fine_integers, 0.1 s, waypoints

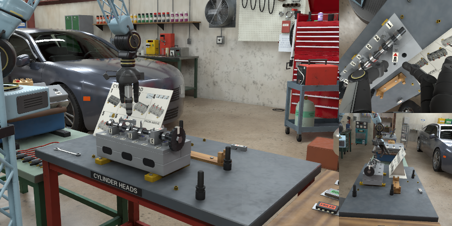R 487 -257 220, 0 0 -100, 87 49 0, 36, tips 0 -31 176, 30 124 158, 0 28 178, -30 125 157. Camera -809 -1011 524, 89 39 -21, 40 -92 0
48749,-25671,21981,15870,27074,-14,3591,0,-3080,17601,3034,12394,15774,0,2842,17806,-3034,12460,15694

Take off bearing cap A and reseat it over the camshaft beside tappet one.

48754,-25573,20123,16035,26939,-80,3603,0,-3138,17645,3034,12515,15737,0,2823,17834,-3034,12462,15694
